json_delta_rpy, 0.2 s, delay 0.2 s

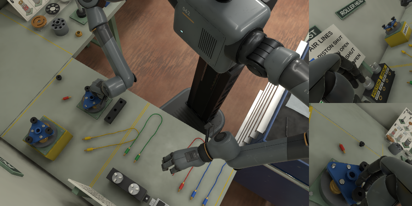R 489 -199 947, 0 0 -100, 21 -98 0, 36, tips 17 21 123, 26 73 125, 6 72 124, -13 40 67. L 449 262 1070, 37 -9 -93, -84 39 -37, 36, tips 17 -21 124, 26 -73 125, 6 -73 125, -13 -40 67. Camera 598 357 2023, -24 -32 -92, -78 62 -1

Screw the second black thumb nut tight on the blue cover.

{"right": {"position": {"x": 0.7, "y": -0.4, "z": 1.1}, "rotation": {"roll": -0.1, "pitch": 0.1, "yaw": 22.4}}, "left": {"position": {"x": 0.0, "y": -0.1, "z": 0.0}}}
